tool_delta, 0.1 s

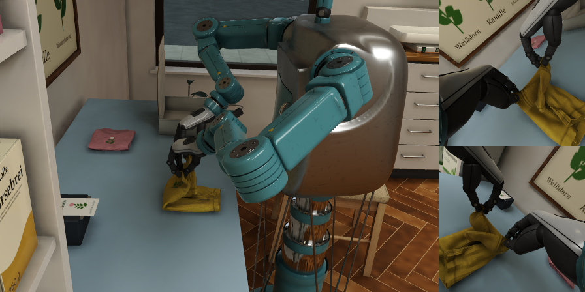R -61 587 1146, -10 98 -18, -94 -16 -31, 0, tips 17 44 123, 22 58 126, 4 54 124. L -66 589 1032, -9 98 19, 91 16 -37, 0, tips 16 -43 123, 22 -57 126, 4 -55 125. Base. Camera 710, 2 44 90, 100 -5 0

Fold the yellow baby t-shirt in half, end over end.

R506477512497501497500t500512495i498486495m500496498 L505523512503500504500t501488495i497514494m501506497
